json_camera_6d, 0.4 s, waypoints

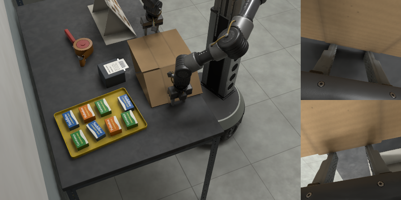R 2 -368 1950, -5 47 88, -94 27 -20, 50. L 139 7 1795, -2 54 84, 94 -27 20, 50. Base. Camera 1397, -2 -64 -77
{"right": {"position": [0.002, -0.368, 1.950], "rotation": [0.329, 0.839, -0.433, -0.943, 0.267, -0.198], "gripper": 0.050}, "left": {"position": [0.139, 0.007, 1.795], "rotation": [-0.332, -0.797, 0.505, 0.943, -0.268, 0.197], "gripper": 0.050}, "base": [0.000, 0.000, 0.000]}

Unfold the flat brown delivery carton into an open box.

{"right": {"position": [0.013, -0.361, 1.903], "rotation": [0.329, 0.836, -0.440, -0.943, 0.267, -0.197], "gripper": 0.050}, "left": {"position": [0.129, -0.023, 1.799], "rotation": [-0.312, -0.902, 0.299, 0.945, -0.263, 0.193], "gripper": 0.050}, "base": [0.000, 0.000, 0.000]}
